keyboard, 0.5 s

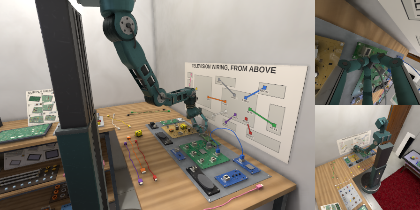R 252 444 924, 38 81 -45, 20 -55 -81, 10, tips 0 -5 151, 14 8 151, -16 9 151. Base. Camera 1294, -1 28 96, 100 5 0

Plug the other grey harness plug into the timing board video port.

> d4 f1 w1 i1 z5
